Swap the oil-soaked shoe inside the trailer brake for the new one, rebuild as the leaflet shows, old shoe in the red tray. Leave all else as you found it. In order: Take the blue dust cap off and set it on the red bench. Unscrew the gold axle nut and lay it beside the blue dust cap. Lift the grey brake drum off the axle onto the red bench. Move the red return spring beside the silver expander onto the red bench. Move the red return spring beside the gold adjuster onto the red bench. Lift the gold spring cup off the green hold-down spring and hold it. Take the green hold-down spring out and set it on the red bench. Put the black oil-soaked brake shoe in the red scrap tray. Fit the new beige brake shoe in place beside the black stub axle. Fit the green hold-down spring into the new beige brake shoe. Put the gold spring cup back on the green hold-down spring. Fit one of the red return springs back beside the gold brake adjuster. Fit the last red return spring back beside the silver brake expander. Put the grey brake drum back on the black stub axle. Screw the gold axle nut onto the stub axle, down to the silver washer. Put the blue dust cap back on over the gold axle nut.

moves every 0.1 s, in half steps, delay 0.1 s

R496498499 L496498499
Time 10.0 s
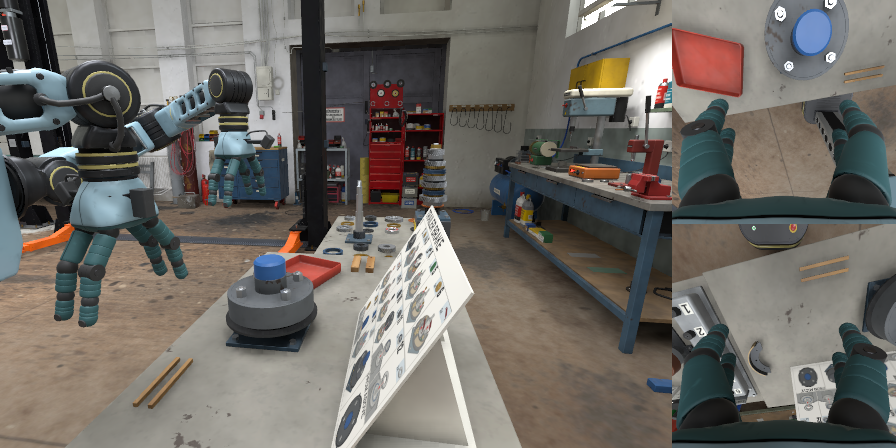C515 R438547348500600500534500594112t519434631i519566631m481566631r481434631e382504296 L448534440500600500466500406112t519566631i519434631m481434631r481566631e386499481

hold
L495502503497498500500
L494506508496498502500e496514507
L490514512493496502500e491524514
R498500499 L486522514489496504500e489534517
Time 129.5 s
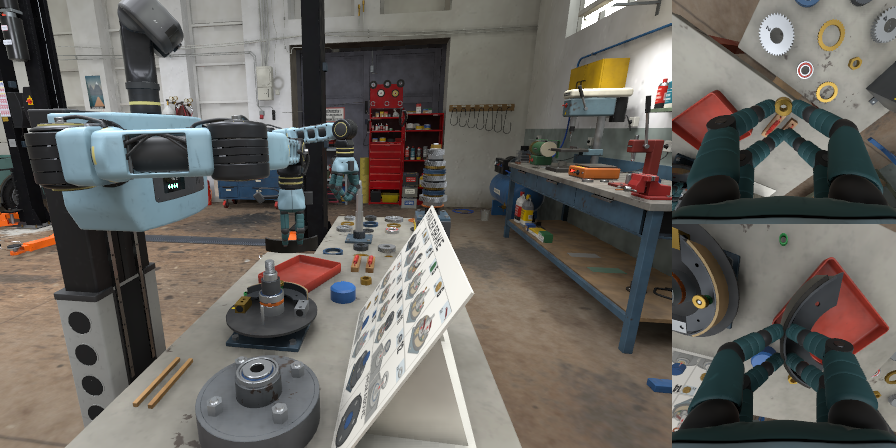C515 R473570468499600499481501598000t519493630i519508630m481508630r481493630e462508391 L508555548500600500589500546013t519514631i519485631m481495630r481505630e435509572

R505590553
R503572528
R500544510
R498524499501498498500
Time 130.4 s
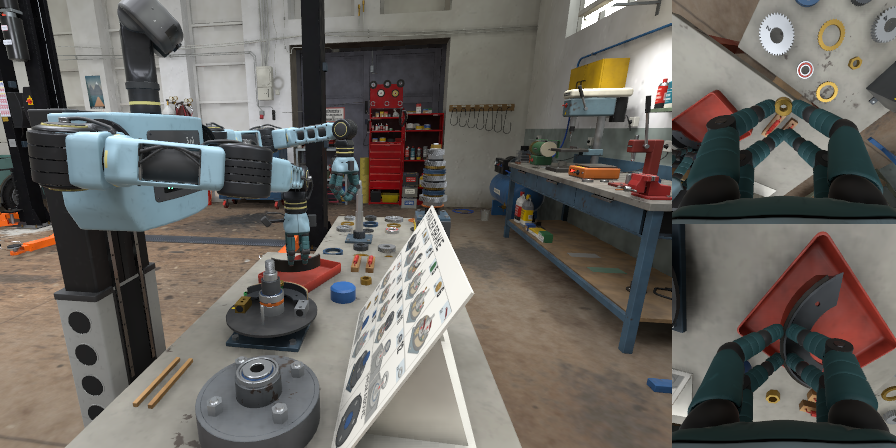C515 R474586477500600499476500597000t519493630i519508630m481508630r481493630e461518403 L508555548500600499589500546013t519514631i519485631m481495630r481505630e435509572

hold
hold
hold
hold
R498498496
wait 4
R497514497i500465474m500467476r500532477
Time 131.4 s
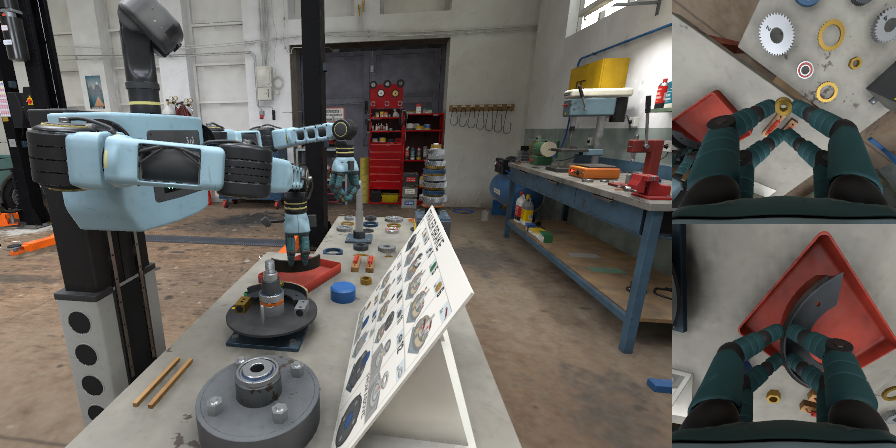C515 R474586477500600500476500597000t519493630i519508630m481508630r481493630e461518402 L508555548500600500589500546013t519514631i519485631m481495630r481505630e435509572

R498530496501498498500
R498542496
R498542496
R498536496
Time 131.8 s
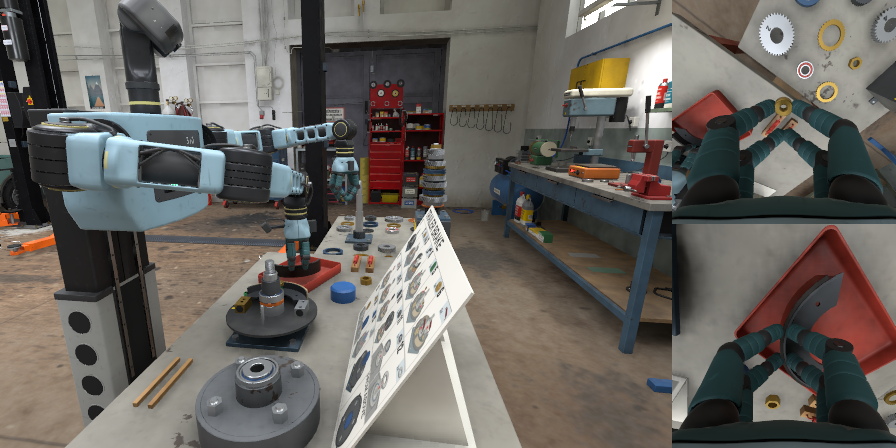C515 R474590477500600500475500597000t519493630i519508630m481508630r481493630e461520402 L508555548500600500589500546013t519514631i519485631m481495630r481505630e435509572

R498528499
hold
R496508499
hold
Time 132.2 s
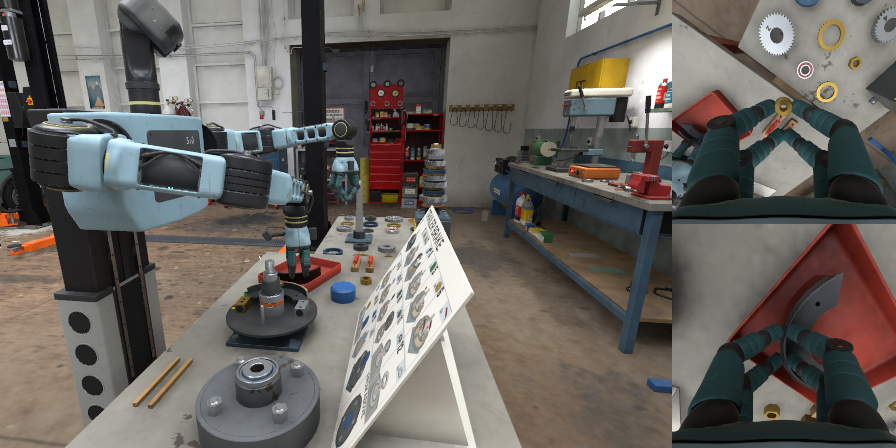C515 R474595477500600500475500597000t519493630i519508630m481508630r481493630e460522403 L508555548500600500589500546013t519514631i519485631m481495630r481505630e435509572

hold
hold
R498500499t500511494i500480489m500481490r500518490
Rt500501500i500501500m500499500r500500499
R498500499500500500500t500498500i500502500m500502500r500498500
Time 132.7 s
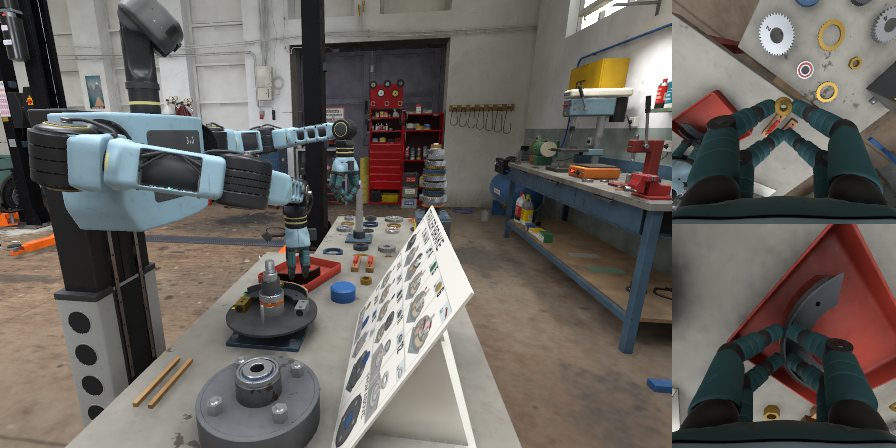C515 R474595476500600500475500597000t519493630i519509630m481509630r481493630e460523403 L508555548500600500589500546013t519514631i519485631m481495630r481505630e435509572

Rt500496500i500504500m500504500r500496500
Rt500489500i500510500m500511500r500490500
Rt500487500i500511500m500513500r500488500
Rt500491501i500509500m500508501r500491501
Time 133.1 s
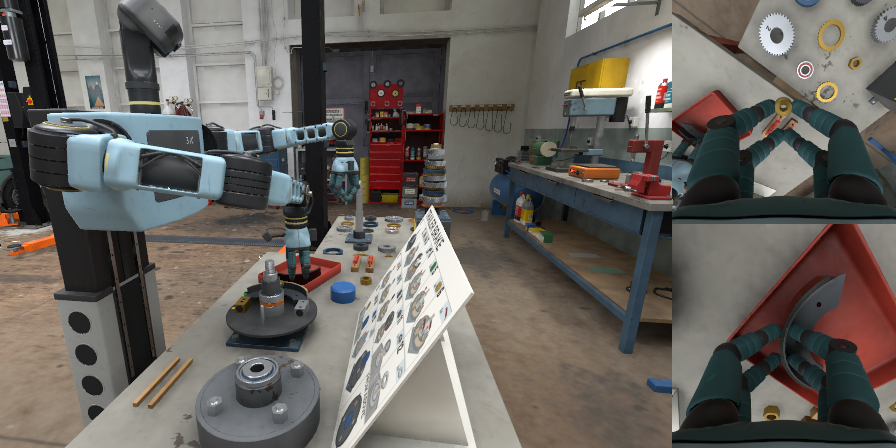C515 R474596477500600500475500597009t519488630i519513631m481513630r481488630e460523403 L508555548500600500589500546013t519514631i519485631m481495630r481505630e435509572

Ri500504500
R498482496
R498454496
R499426479e510460475
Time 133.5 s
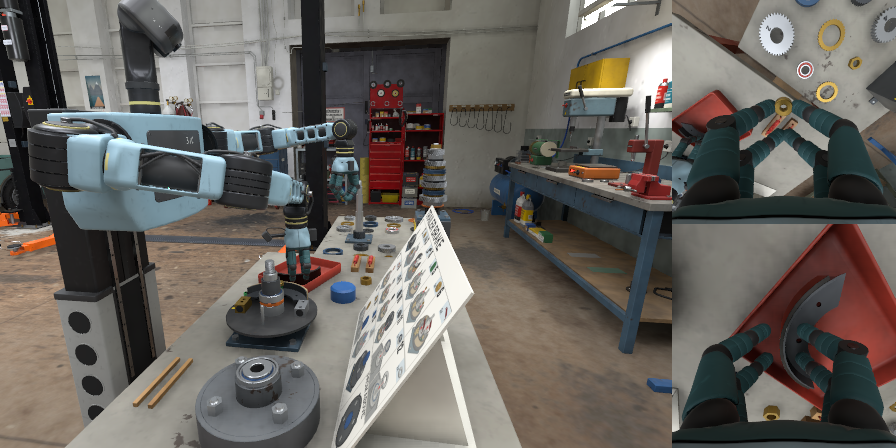C515 R474595477500600500475500597026t519479631i519521631m481521631r481479631e460523403 L508555548500600500589500546013t519514631i519485631m481495630r481505630e435509572

R499404450500502500500e513448446
R503404414500506500500e513444412
R504414384499508502500
R509432363499510502500
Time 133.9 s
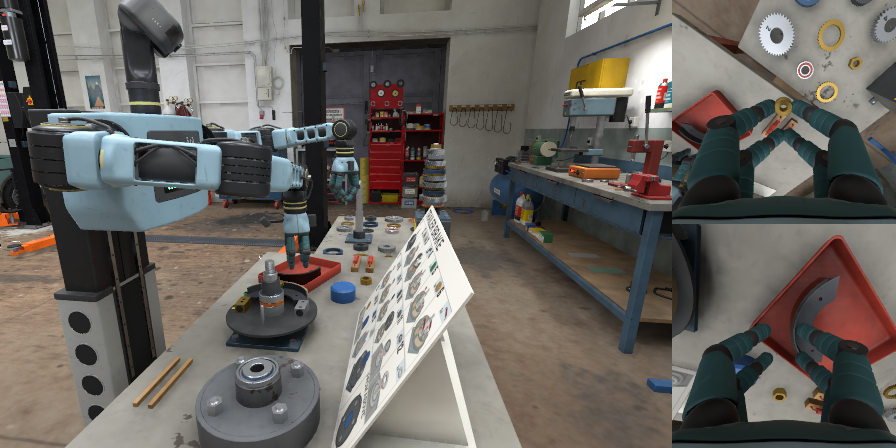C515 R475583471501600500476500597026t519479631i519521631m481521631r481479631e462516396 L508555548500600499589500546013t519514631i519485631m481495630r481505630e435509572

R513448352499510502500
R515460347499510502500
R516470345499510502500e461480367
R517476343499510502500e450484368
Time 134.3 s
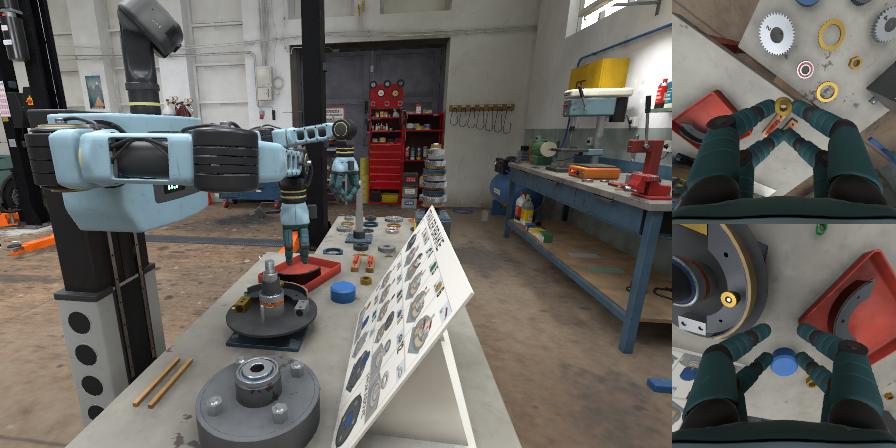C515 R477573450500600501481500598026t519479631i519521631m481521631r481479631e460511375 L508555548500600499589500546013t519514631i519485631m481495630r481505630e435510572

R519482342499510502500e441486376
R517486341499510502500e432492382
R514492341499510502500e422492387
R510494340497510500500
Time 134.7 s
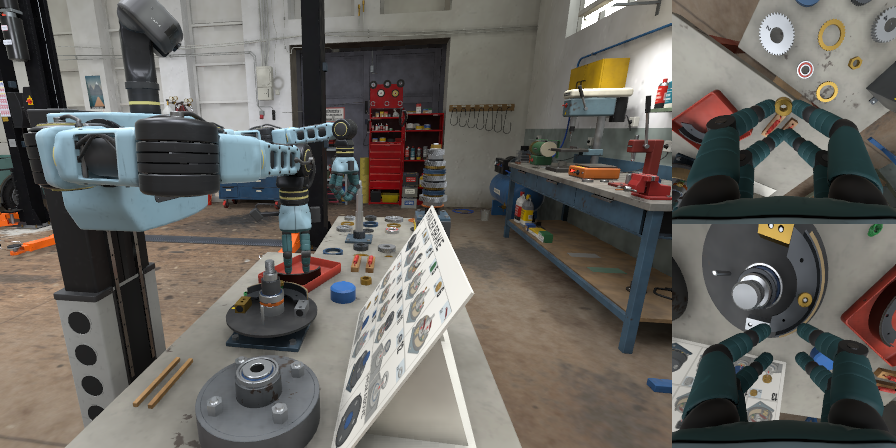C515 R480570426500600501487499599026t519479631i519521631m481521631r481479631e452508354 L508555548500600499589500546013t519514631i519485631m481495630r481505630e435509572

R508498339497510500500
R506498339497510500500
R503502339499510502500
R500504339499512502500
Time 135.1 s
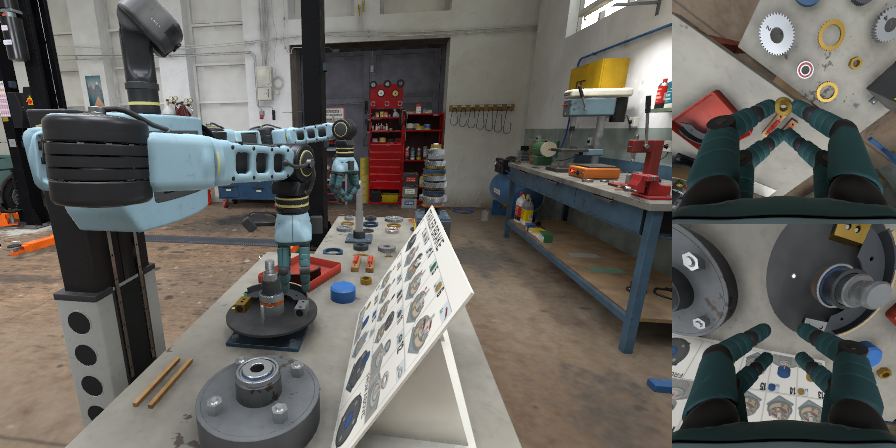C515 R482569402500600500492500600026t519479631i519521631m481521631r481479631e438508339 L508555548500600499589500546013t519514631i519485631m481495630r481505630e435509572

R497506340499512502500
R493508339498512499500
R488510338498510499500e407504459
R484512340497510500500e414502466
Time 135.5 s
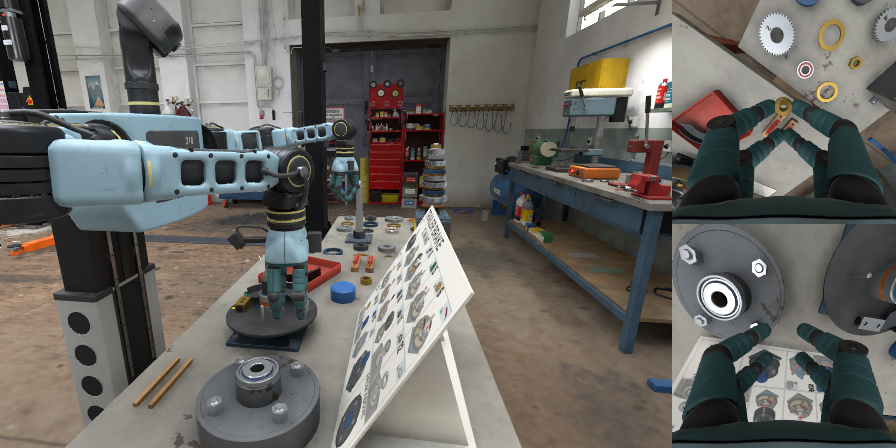C515 R482570378500600501498499600026t519479631i519521631m481521631r481479631e423509329 L508555548500600499589500546013t519514631i519485631m481495630r481505630e435509572

R481514340497510500500e421502474
R480516341497510500500e428506480
R480518341498510499500e437506485
R479520343498510499500e446506490
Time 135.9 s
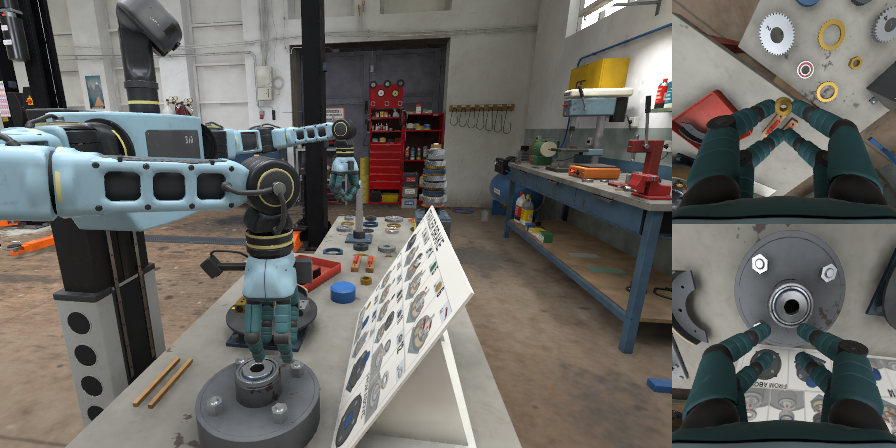C515 R480572353500600501503499600026t519479631i519521631m481521631r481479631e409510324 L508555548500600499589500546013t519514631i519485631m481495630r481505630e435509572

R479524343497512500500e458504494
R478528344497512500500
R480532344497512500500
R484538350498510499500
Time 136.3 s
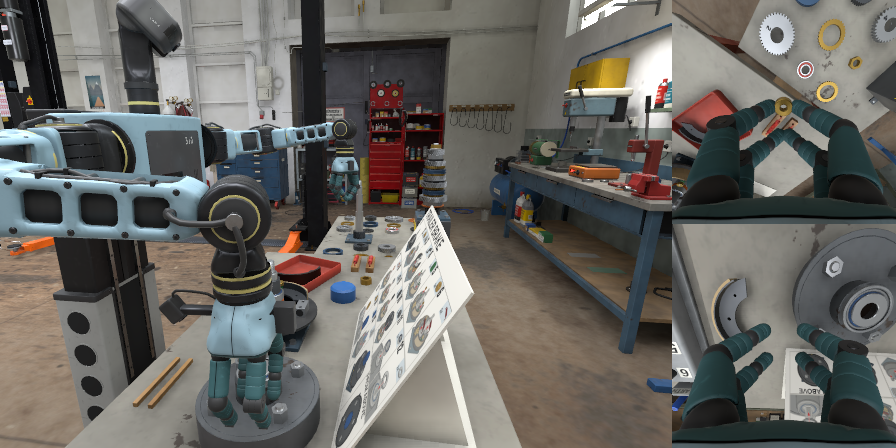C515 R477576329500600501509499600026t519479631i519521631m481521631r481479631e401511323 L508555547500600500589500546013t519514631i519485631m481495630r481505630e435509572

R486546356498510499500
R491552381
R492554418497506500500
R496544455
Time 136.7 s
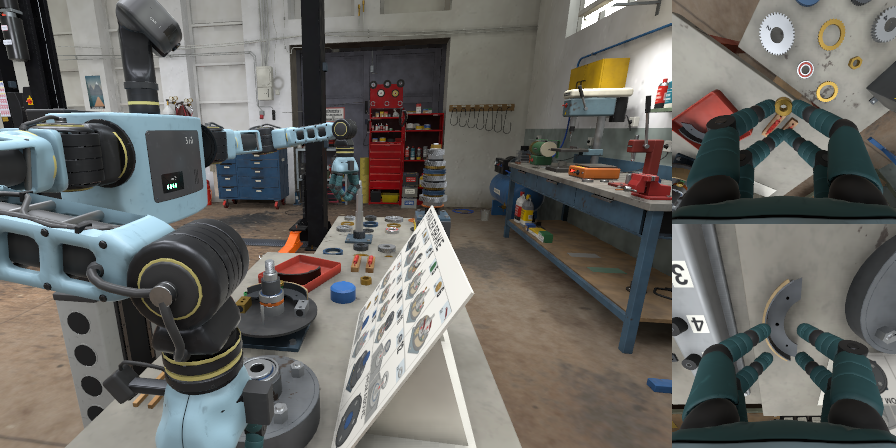C515 R475582307500600501514499599026t519479631i519521631m481521631r481479631e402512323 L508555547500600500589500546013t519514631i519485631m481495630r481505630e435509572

R498528480
hold
hold
hold
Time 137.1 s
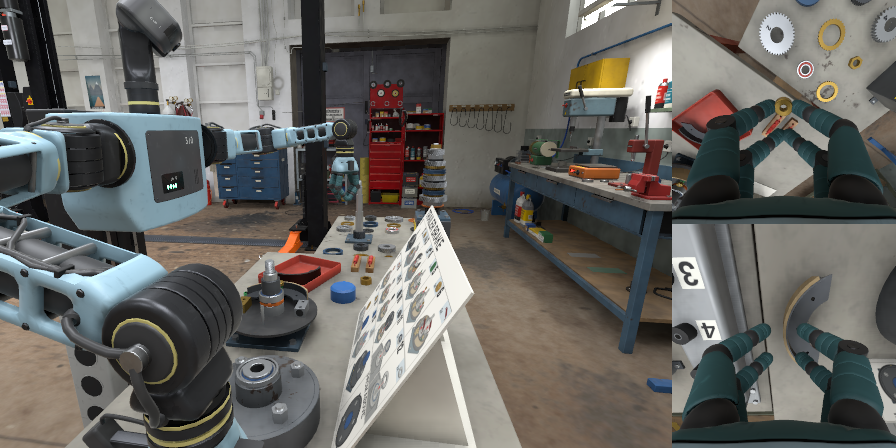C515 R475588301500600500515500599026t519479631i519521631m481521631r481479631e404513323 L508555547500600500589500546013t519514631i519485631m481495630r481505630e435509572

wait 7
R497498503
hold
hold
hold
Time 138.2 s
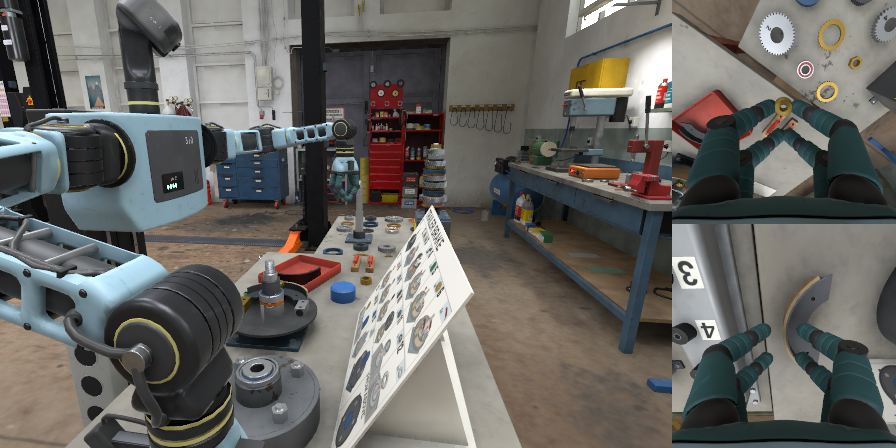C515 R475588302500600500515500599026t519479631i519521631m481521631r481479631e404513323 L508555547500600500589500546013t519514631i519485631m481495630r481505630e435509572

hold
R499522504
R499544507t500505500i500496500m500495500r500505500
R499552507
R499546504t500505500i500496500m500494500r500505500
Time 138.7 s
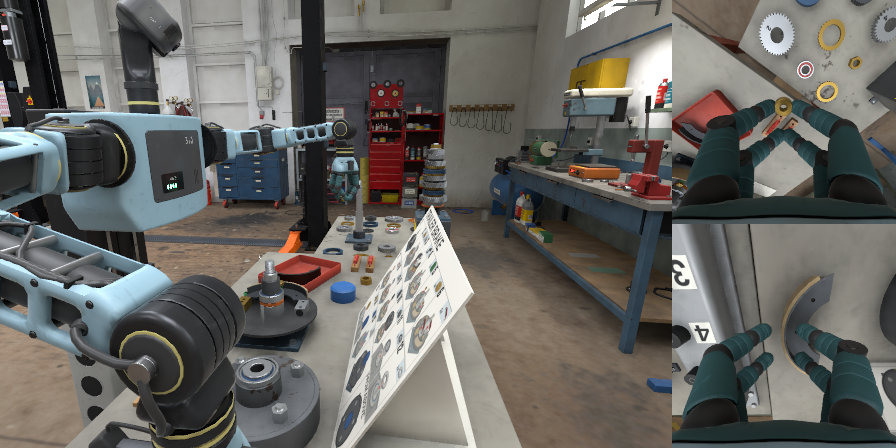C515 R475592302500600500515500599023t519481631i519520631m481519631r481481631e405514323 L508555547500600500589500546013t519514631i519485631m481495630r481505630e435509572

R499528502t500505500i500496500m500494500r500505500
Rt500505500i500496500m500494500r500505500
Rt500505500i500496500m500494500r500505500
Rt500505500i500496500m500494500r500505500
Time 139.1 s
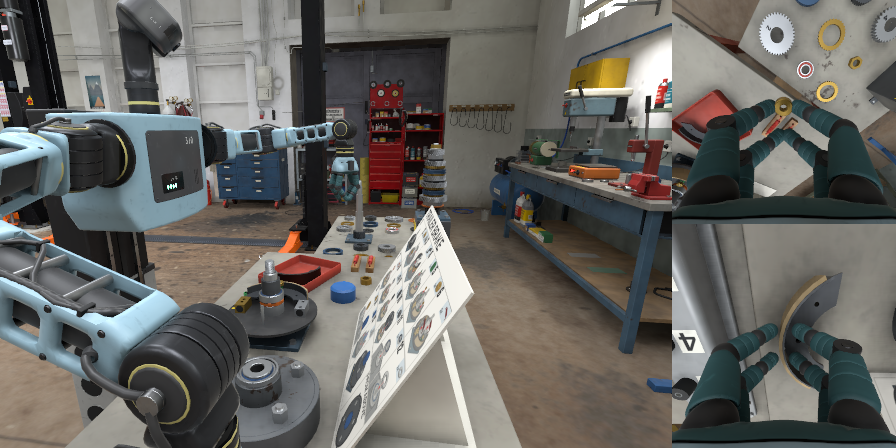C515 R475596303500600500515500599012t519487631i519515631m481513631r481486631e406515324 L508555547500600500589500546013t519514631i519485631m481495630r481505630e435509572

Rt500505500i500496500m500494500r500505500
Rt500505500i500496500m500494500r500505500
Rt500499500i500496500m500500499r500501500
Ri500498500m500500499
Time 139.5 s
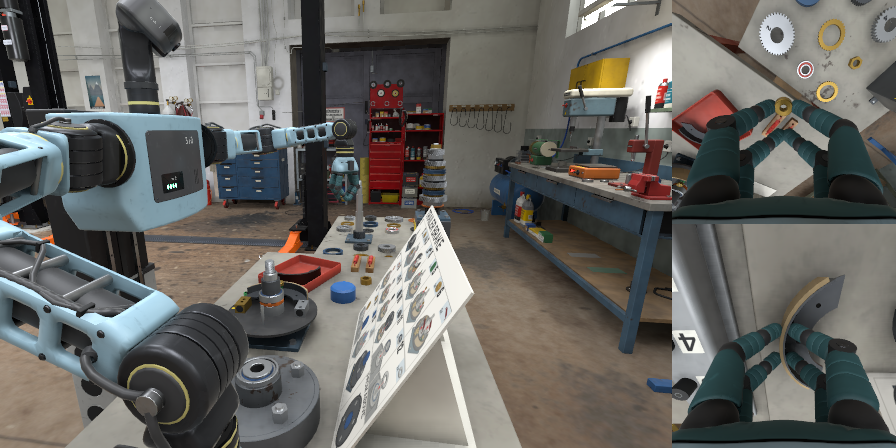C515 R475596303500600500515500599004t519491632i519512631m481509632r481490632e406515324 L508555547500600500589500546013t519514631i519485631m481495630r481505630e435509572

Rt500510495i500486493m500483491r500516492
Rt500520489i500473484m500470482r500529482
R499496502t500520490i500473484m500470482r500530482
R499476502i500475485r500528483
